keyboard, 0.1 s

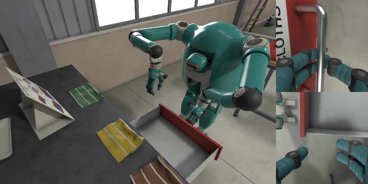R 81 553 777, 1 100 -6, -71 -3 -70, 45, tips 0 -31 146, 12 30 147, -12 30 147. L 288 762 677, -41 87 -29, 70 50 51, 0, tips 0 5 143, 12 -5 145, -12 -4 145. Base. Camera 1513, -2 59 81, 100 4 0

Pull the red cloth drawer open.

L> d3 w1
